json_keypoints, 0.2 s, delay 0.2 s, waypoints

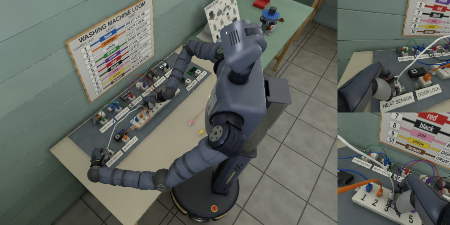R 467 -147 56, 19 29 -94, 87 -50 2, 4, tips 17 33 124, 16 59 126, 7 45 62, -11 43 55, -22 42 51. L 603 162 53, -31 -57 -76, -88 47 1, 4, tips 16 -33 124, 16 -60 126, 7 -45 63, -10 -43 56, -22 -42 51. Base. Camera 218 651 1194, 8 -58 -81, -99 -17 3
{"right": {"points": [443.6, -181.2, 168.6, 456.2, -140.9, 55.7, 476.9, -152.9, 56.2], "thumb": [17.0, 33.1, 124.3], "index": [15.6, 59.3, 125.8], "middle": [6.8, 44.7, 62.3], "ring": [-10.5, 43.4, 55.0], "little": [-22.0, 42.0, 50.6]}, "left": {"points": [641.0, 230.5, 144.3, 592.6, 167.6, 53.5, 613.9, 156.2, 53.3], "thumb": [15.7, -33.5, 124.4], "index": [15.6, -59.7, 126.1], "middle": [6.9, -45.4, 62.8], "ring": [-10.1, -43.4, 55.5], "little": [-21.9, -41.7, 51.1]}, "base": [0.0, 0.0, 0.000]}

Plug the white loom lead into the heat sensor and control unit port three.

{"right": {"points": [443.6, -183.2, 161.0, 456.3, -144.1, 47.9, 473.5, -154.3, 48.0], "thumb": [17.1, 52.6, 117.3], "index": [19.1, 39.8, 117.3], "middle": [6.7, 44.8, 63.1], "ring": [-10.5, 42.4, 56.5], "little": [-21.5, 41.0, 52.6]}, "left": {"points": [639.5, 229.7, 136.5, 592.5, 166.2, 45.6, 610.1, 156.9, 45.2], "thumb": [16.1, -41.5, 121.9], "index": [17.1, -51.2, 123.1], "middle": [6.8, -45.5, 62.8], "ring": [-10.3, -43.7, 55.3], "little": [-21.3, -41.0, 51.4]}, "base": [-0.1, 0.0, 0.000]}
